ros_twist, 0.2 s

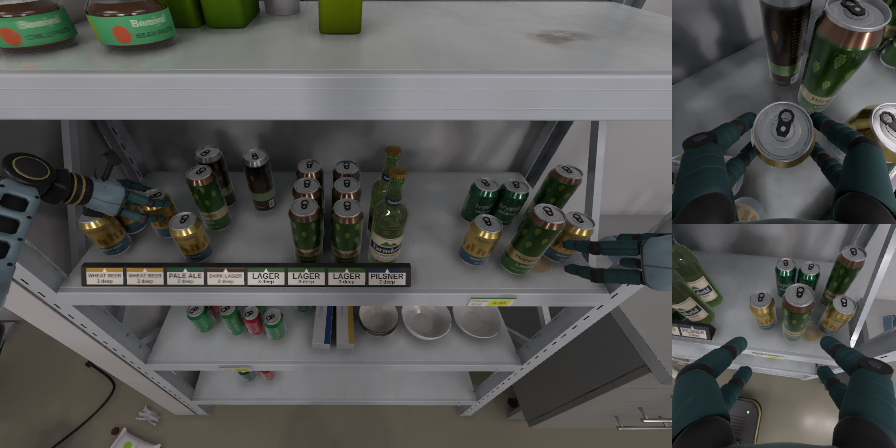R 417 -402 208, 70 9 -71, 14 -99 0, 75, tips 19 -46 131, 19 46 131, -19 46 131, -19 -45 131. L 650 422 103, 53 -45 -72, -64 -76 0, 53, tips 19 33 131, 19 -35 131, -19 -35 131, -19 34 131. Base. Head 0 45. Camera 136 1 556, 70 0 -71, 0 -100 0

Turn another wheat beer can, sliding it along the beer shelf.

right_twist: {linear: {x: 0.000, y: 0.000, z: 0.000}, angular: {x: 0.00, y: 0.00, z: 0.00}}
right_gripper: {position: 0.075}
right_thumb: {thumb_x: 0.000, thumb_y: 0.000, thumb_z: 0.000}
right_index: {index_x: 0.000, index_y: 0.000, index_z: 0.000}
right_middle: {middle_x: 0.000, middle_y: 0.000, middle_z: 0.000}
right_ring: {ring_x: 0.000, ring_y: 0.000, ring_z: 0.000}
left_twist: {linear: {x: 0.006, y: -0.001, z: -0.002}, angular: {x: 0.00, y: 0.01, z: 0.13}}
left_gripper: {position: 0.038}
left_thumb: {thumb_x: 0.000, thumb_y: 0.000, thumb_z: 0.000}
left_index: {index_x: 0.000, index_y: 0.000, index_z: 0.000}
left_middle: {middle_x: 0.000, middle_y: 0.000, middle_z: 0.000}
left_ring: {ring_x: 0.000, ring_y: 0.000, ring_z: 0.000}
cmd_vel: {linear: {x: 0.000, y: 0.000}, angular: {z: 0.00}}
head: {pan: 0.00, tilt: 0.00}
